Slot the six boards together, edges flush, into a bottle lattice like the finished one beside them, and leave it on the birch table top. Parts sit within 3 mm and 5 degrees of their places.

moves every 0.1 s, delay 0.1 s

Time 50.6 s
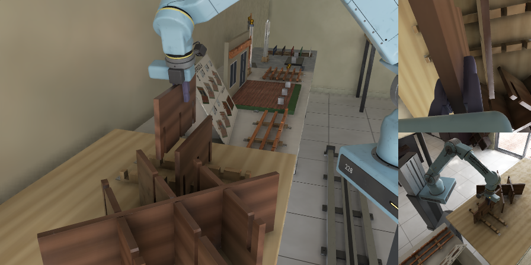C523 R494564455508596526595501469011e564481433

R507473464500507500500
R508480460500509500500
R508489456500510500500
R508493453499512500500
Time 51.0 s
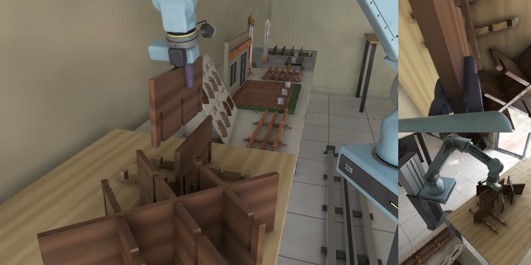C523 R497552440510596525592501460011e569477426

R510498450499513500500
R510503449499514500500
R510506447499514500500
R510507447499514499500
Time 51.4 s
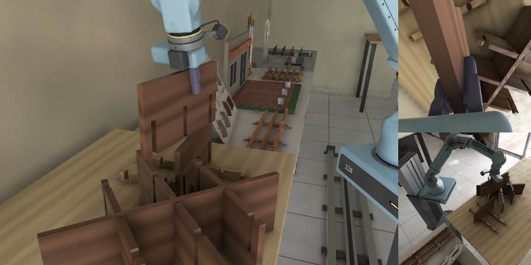C523 R501551419514596522582501443011e571478417

R511508448500514500500
R511509447500514500500
R511509447499513500500
R509509448499513500500
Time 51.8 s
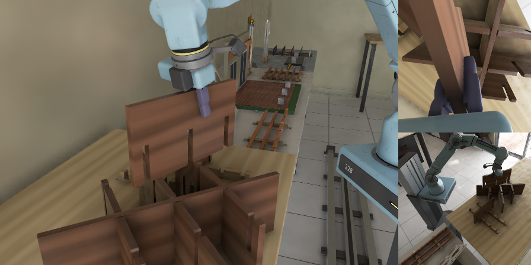C523 R505555395519596519568501427011e571482406

R509508450500512500500e501515473
R509507452500511500500
R509506456500510500500
R508505463499509500500
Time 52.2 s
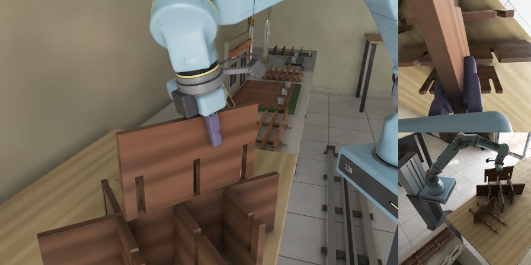C523 R509559373522596515553501415011e571488395

R506504469499507500500
R505502476500505500500
R502501487
hold
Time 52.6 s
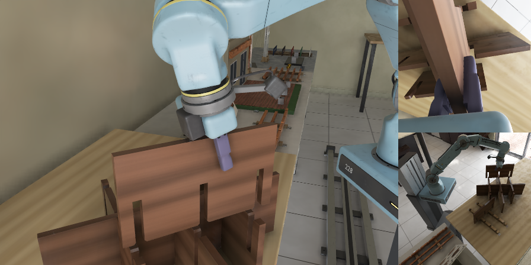C523 R512561359523596512543501410011e571493389

hold
hold
R500503500
R500506500
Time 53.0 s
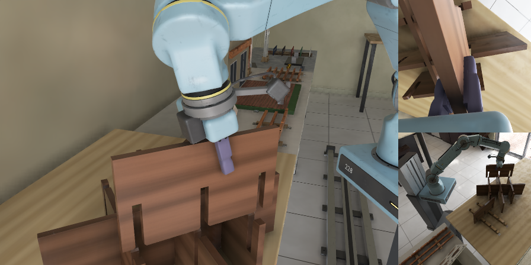C523 R512561358523596512543501410011e571494388

R500508500
R500509500
R500514500
R500519500
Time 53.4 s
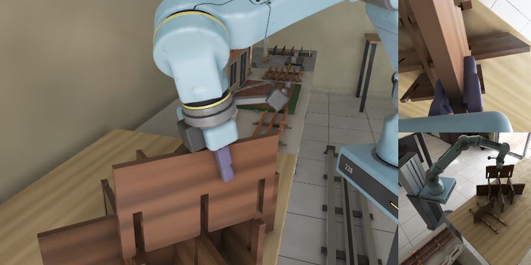C523 R512564358523596512543501410011e570495388

R500523500
R499524500
R498523500
R497520499
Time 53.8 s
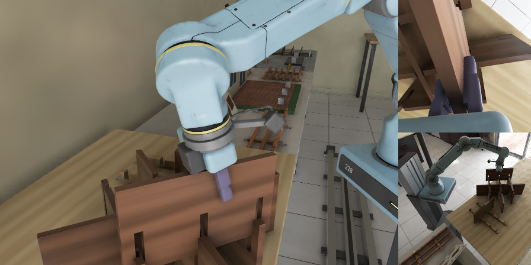C523 R512573358523597512543501410011e569497386

R497515499
R498511499
R499510500
R500510500
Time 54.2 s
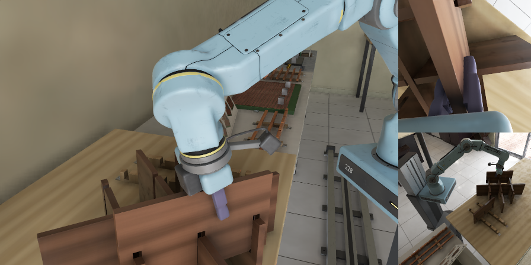C523 R511580358523596512543501410011e567501385

R500511501500500499500
R500512501
R500509500
hold
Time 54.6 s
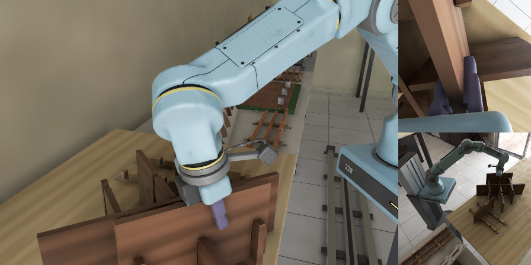C523 R511585358524596512543500410011e566503385

hold
hold
R500508501
R500517501
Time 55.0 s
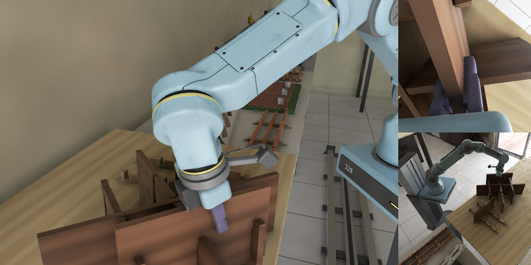C523 R511586358524596512543501410011e566503384

R500525501
R500528500
R500525500e497514493
R500521500500500500500
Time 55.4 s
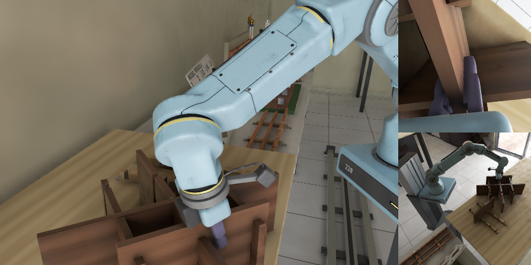C523 R511595358524596512543501410011e564507383

R500514500
R499509501
hold
hold
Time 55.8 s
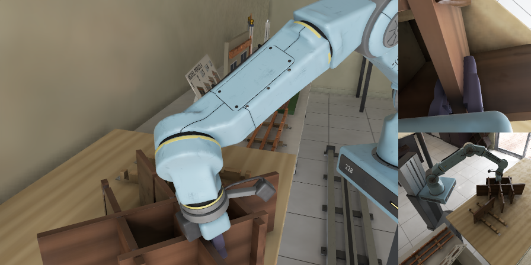C523 R511599358524596512543501410011e563510381

R500505501
R500502501500500500514
hold
hold
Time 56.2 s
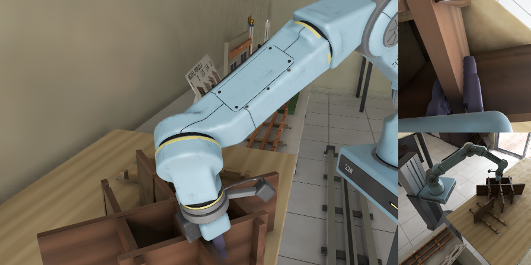C523 R511599358524596512543501410018e563510382

hold
R499499500
R500496499
R501492497
R502485496
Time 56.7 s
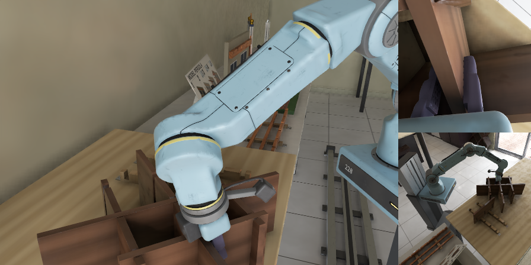C523 R511599358524596512543501410026e563510382

R502477497
R501469499
R501465501
R500467509500498500500
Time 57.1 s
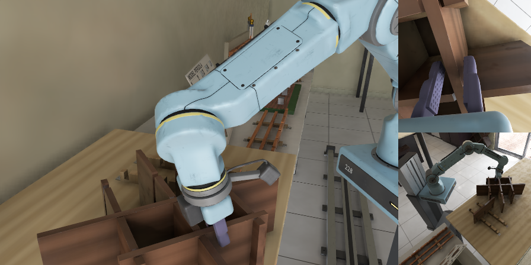C523 R512589356523596512543501410026e566505383

R499472520500496500500
R498478532500493500500
R498482539500492500500
R498487545500491500500
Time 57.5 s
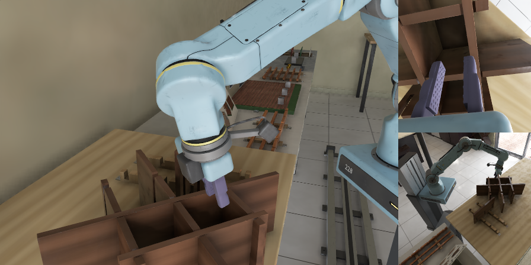C523 R511577365523597513548501412026e568496389

R497491551500489500500
R497495554501487500500
R497497554501487500500
R497499554500487500500e501486522
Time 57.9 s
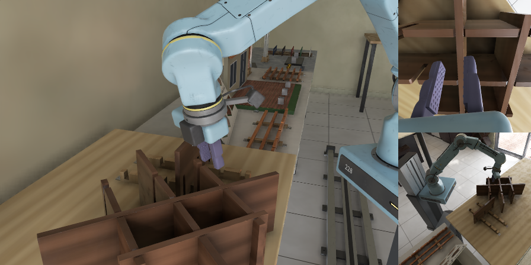C523 R511572386520596517562501421026e570487400

R496501555500486500500
R496504555500486500500
R496505555500486500500
R497506554501487500500
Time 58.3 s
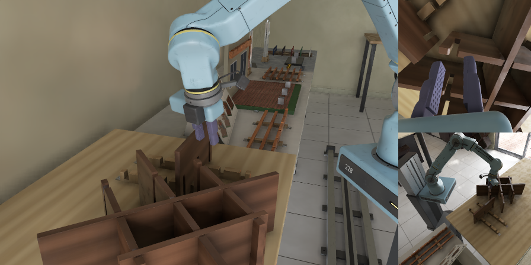C523 R509573410517596520577500436026e570481410

R497506554501487500500
R497507554500488500500
R496508551500489501500
R497507547500490501500
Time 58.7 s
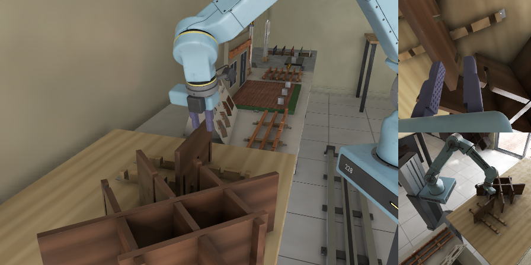C523 R508576434513596523588500452026e568479421

R497507542500491500500
R498505535500493500500
R499504526500495500500
R499502514
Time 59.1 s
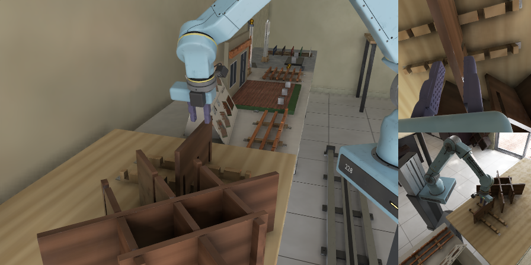C523 R507579452509596525594500465026e566479431

hold
hold
hold
R500508500
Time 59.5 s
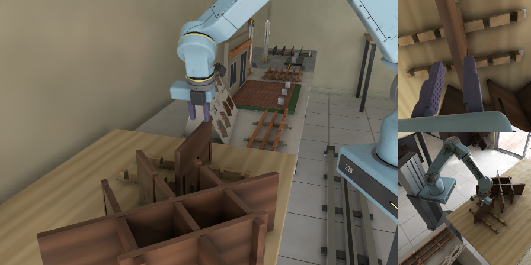C523 R507579456509596525594500467026e565479433

R500516500501500500500
R498524500e488512494
R497527500e486515495
R497527501e486515498
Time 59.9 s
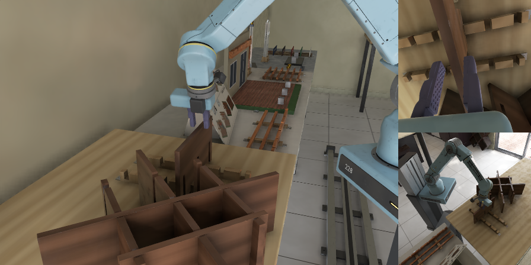C523 R506585456509596526594500467026e562482432

R497524501
R498517501
R499510500500500500474
R499505500
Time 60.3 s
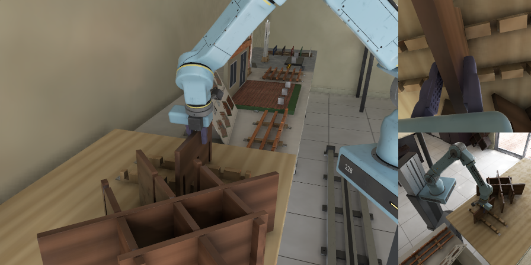C523 R505596456509596526594500467026e557488431

hold
hold
hold
R500498500
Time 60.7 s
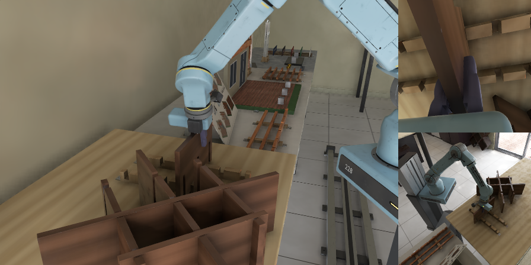C523 R505597456509596526594500467012e556489431

R500495500
R500487500
R500481500
R500480500
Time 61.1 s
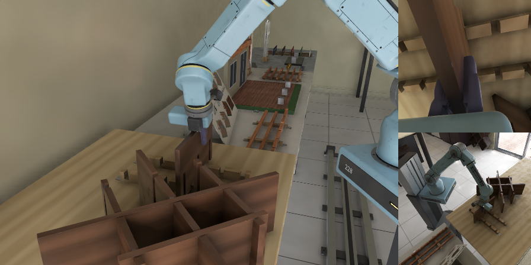C523 R505595457509596526594500467011e557488431

R500484500
R500491500
hold
hold
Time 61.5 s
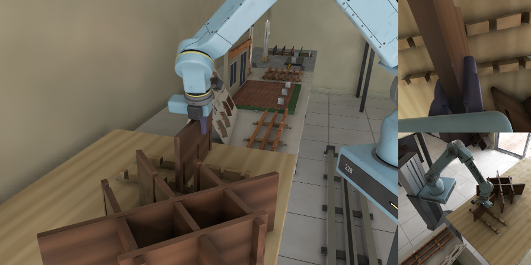C523 R505588457509596526594500467011e560485432

R504488495499502500500
R508476490499505500500
R510466486500508501500
R509462482500510500500
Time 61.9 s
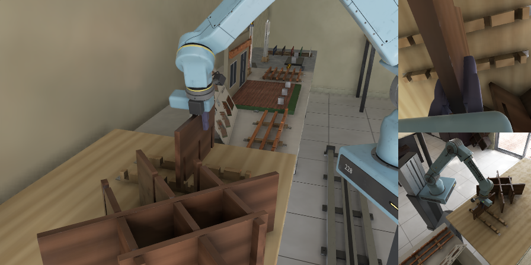C523 R507583454510596525593500464011e563481431

R508459475500512500500
R506460471500514500500
R500464466499515500500
R495470462499516500500
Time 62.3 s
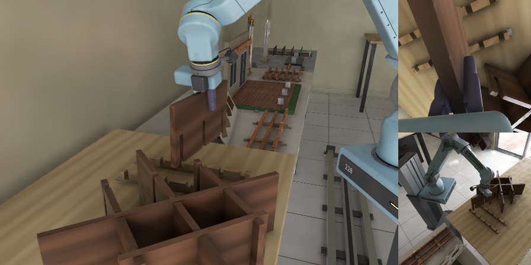C523 R510566444513596523585501447011e572475427

R489479458500517500500
R484487456500518500500
R480495456499517500500
R477501456499516500500e479524477
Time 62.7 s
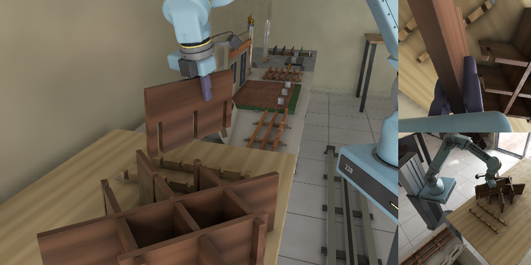C523 R506556426519596519569501427011e572477420

R476507458500515499500
R477510462500513499500
R480510471500511500500
R485508478499509501500
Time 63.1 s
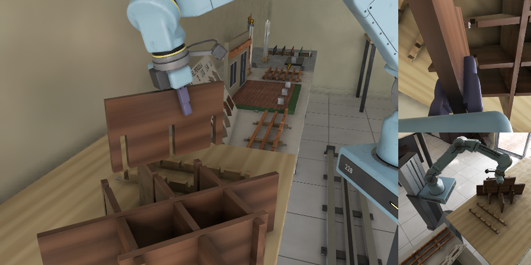C523 R495559408523596514550500414011e562489411

R491505487
hold
R500500501500500500500
hold
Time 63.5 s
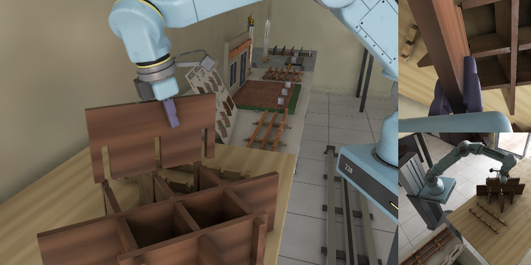C523 R491561402524596512543500410011e557495408

hold
R500501500501500500500
R500504500
R500508500
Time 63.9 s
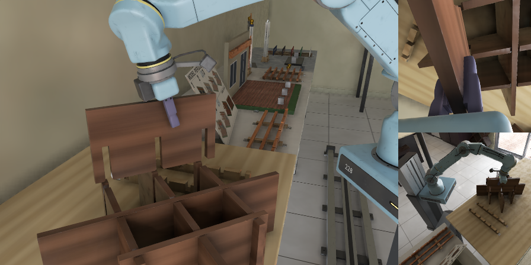C523 R491561402524596512543501410011e557495408

R500510500
R500514500
R500520500
R500524500
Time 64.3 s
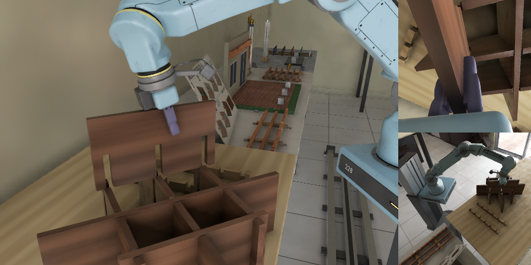C523 R491566402524596512543501410011e557496407

R499524500
R498522500
R497518499
R497515499
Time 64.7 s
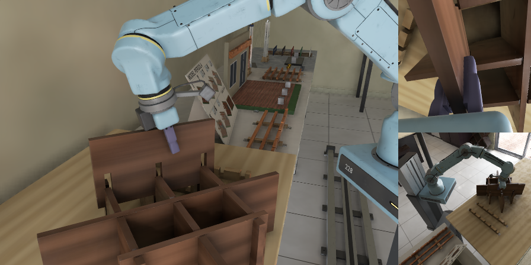C523 R491576402524596512543501410011e554500406

R498512499
R499510500
R500509500501500500500
R500511500
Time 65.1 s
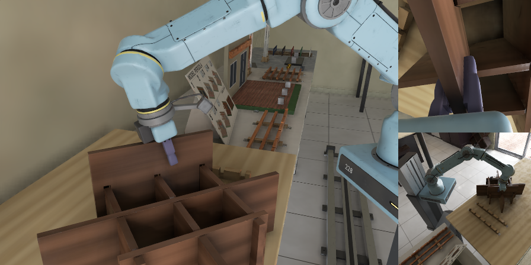C523 R490581402524596512543501410011e553503406

R501513501
R500509501500500499500
hold
hold
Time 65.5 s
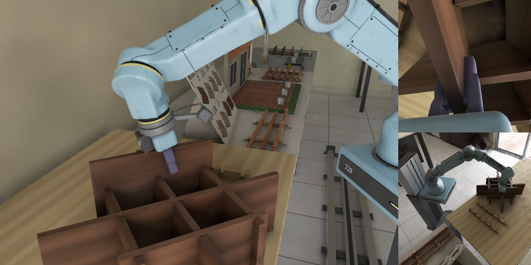C523 R490586402524596513543501410011e552505405

R501508501
R500517501
R500525501
R500527501
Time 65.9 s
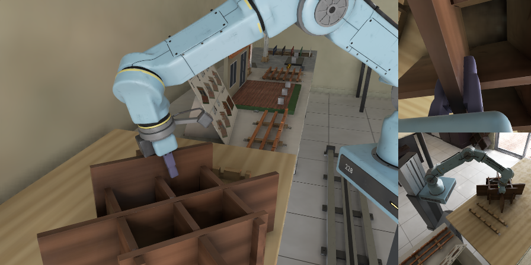C523 R490589402524596513543501410011e551506405

R500525501
R500520500
R500513500
R500508500500500501500
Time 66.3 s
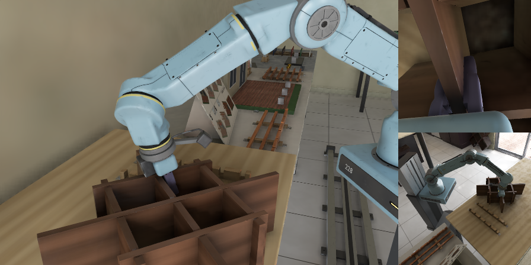C523 R490599402524596513543501410012e548511404

R500509500
hold
hold
R500505501
R500502501500500500514
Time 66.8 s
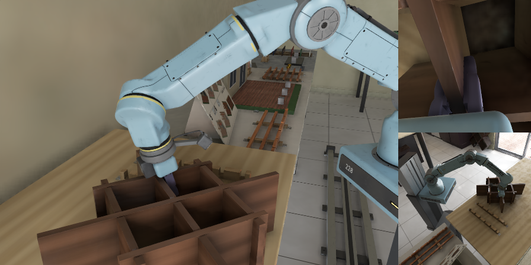C523 R490599402524596513543501410011e548511404

R500501501
hold
hold
hold
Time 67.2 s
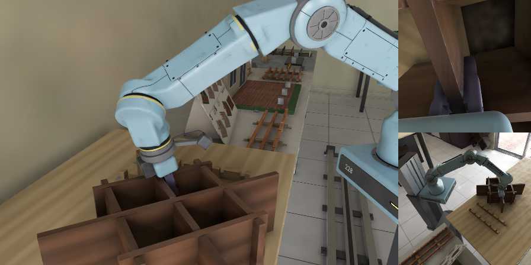C523 R490599402524596513543501410014e548511404

hold
R500500500
R501497499
R501493497
R502485496e506493495
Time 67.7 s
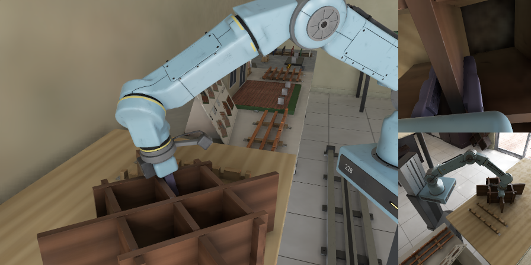C523 R490599402524596513543501410026e549511404

R501477497
R501469498
R501464500500500500518
R503463500
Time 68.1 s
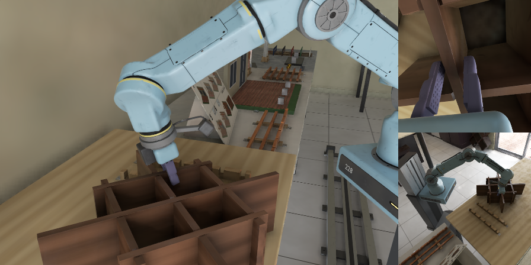C523 R490589400524596513543501410026e552506404

R506464501500500500534
R512466503
R518468505500500500521
R524473506
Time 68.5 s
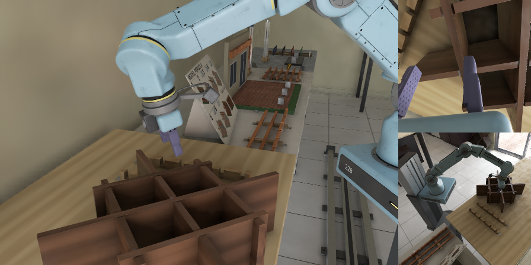C523 R493574401524596512543501410062e557497406

R526478508
R523485507
R517491505
R508497502
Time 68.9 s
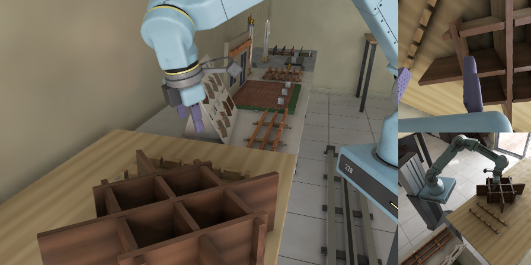C523 R504564404523596512543501410072e567485408

hold
R500500500
hold
hold
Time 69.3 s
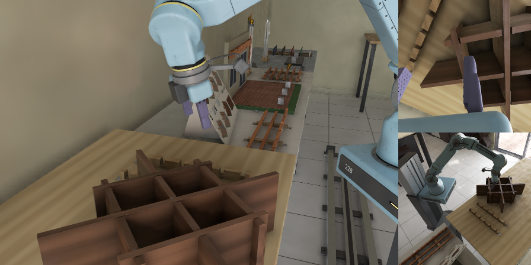C523 R506563404524596512543501410072e569483408

hold
hold
hold
hold
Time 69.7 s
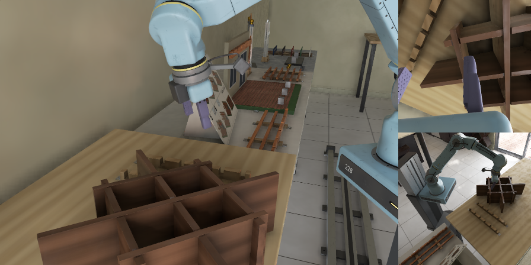C523 R506563404524596512543501410072e569483408

hold
hold
hold
hold
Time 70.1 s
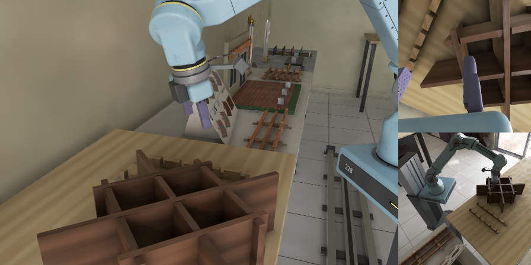C523 R506563404524596512543501410072e569483408

done
